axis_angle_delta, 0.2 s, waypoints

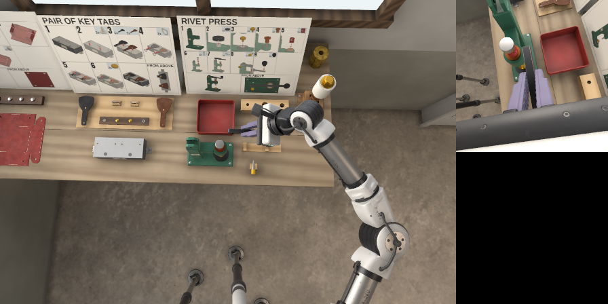R 373 625 215, -54 32 -78, 49 87 2, 12. Camera 230 450 1066, 8 16 -98, 89 -45 -1

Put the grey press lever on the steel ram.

position: -3.9 0.5 3.2; rotation: 0.78 0.45 0.43 0.1; gripper: 0.0
